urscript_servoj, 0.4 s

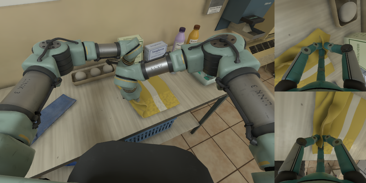R joints 94 1 -110 99 -137 90 -29, 491 61 938, 35 -4 -93, 27 -95 14, 0, tips 0 -9 147, 5 6 147, -5 5 147. L joints 87 16 -100 75 -145 105 67, 631 138 952, 26 29 -92, 73 56 39, 6, tips 0 19 143, 5 3 146, -9 0 146. Torso joints 422. Base. Head 5 50. Camera 104 7 1452, 64 5 -77, 9 -100 0
servoj([1.6327, 0.0115, -1.9259, 1.7259, -2.3965, 1.5698, -0.5134]) # right
rq_move(255) # right
set_thumb([0.000, -0.009, 0.147]) # right
set_index([0.005, 0.006, 0.147]) # right
set_middle([-0.005, 0.005, 0.147]) # right
servoj([1.5242, 0.2787, -1.7423, 1.3153, -2.5349, 1.8301, 1.1774]) # left
rq_move(244) # left
set_thumb([0.000, 0.019, 0.143]) # left
set_index([0.005, 0.003, 0.146]) # left
set_middle([-0.009, 0.000, 0.146]) # left
set_torso([0.422])
set_base([0.000, 0.000, 0.0000])
set_head([0.0863, 0.8729])

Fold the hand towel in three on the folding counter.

servoj([1.6057, 0.1104, -1.8147, 1.8806, -2.4221, 1.6080, -0.2558]) # right
rq_move(175) # right
set_thumb([0.000, 0.022, 0.124]) # right
set_index([-0.029, -0.017, 0.112]) # right
set_middle([0.031, -0.018, 0.111]) # right
servoj([1.5300, 0.2971, -1.7422, 1.3658, -2.5390, 1.8457, 1.2053]) # left
rq_move(199) # left
set_thumb([0.000, -0.002, 0.132]) # left
set_index([-0.032, 0.018, 0.111]) # left
set_middle([0.027, 0.016, 0.114]) # left
set_base([0.000, 0.000, -0.0002])
